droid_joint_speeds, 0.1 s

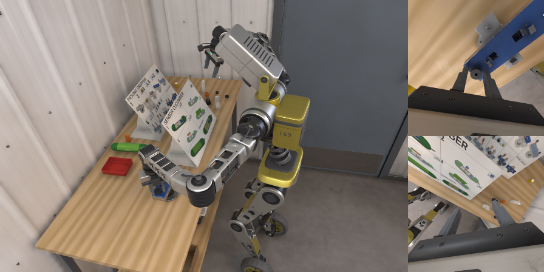R joints 116 55 -79 113 -78 104 3, 406 -220 1183, 31 1 -95, 80 -54 26, 70. L joints 103 85 -107 109 -90 86 159, 367 420 950, 0 0 -100, -71 -70 0, 35. Torso joints 425. Base. Camera -213 1019 1883, 38 -67 -63, -90 -43 -7

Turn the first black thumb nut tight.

[0.00, 0.00, 0.00, 0.00, 0.00, 0.00, 0.00, 0.36, -0.01, 0.01, 0.00, 0.01, -0.01, -0.01, 0.00, 0.69, 0.000, 0.000, 0.000, 0.00]
